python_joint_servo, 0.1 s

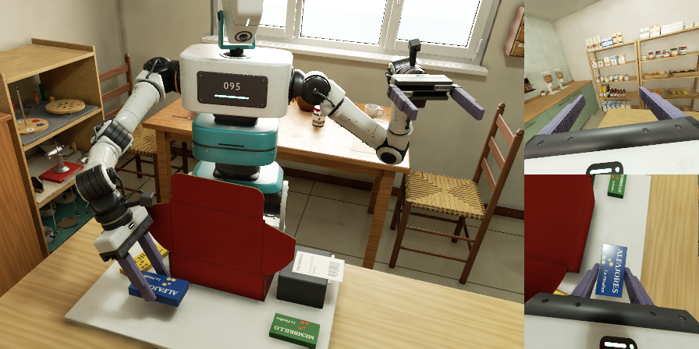R joints 69 11 -45 44 -112 87 -59, 645 -82 77, 7 43 -90, 99 -16 0, 57. L joints 7 55 50 133 -125 75 15, 454 492 453, 99 16 -7, 15 -99 -3, 128. Torso joints 399. Base. Camera 1290 176 733, -87 -6 -49, -9 99 5
right.servo_j([1.211, 0.184, -0.777, 0.770, -1.960, 1.522, -1.022])
right.gripper.move(0.057)
left.servo_j([0.122, 0.955, 0.881, 2.321, -2.187, 1.314, 0.265])
left.gripper.move(0.128)
torso.move(0.399)
base.move(0.000, 0.000, 0.000)

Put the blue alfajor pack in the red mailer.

right.servo_j([1.209, 0.233, -0.766, 0.826, -1.960, 1.533, -0.951])
right.gripper.move(0.047)
left.servo_j([0.123, 0.957, 0.881, 2.324, -2.188, 1.316, 0.268])
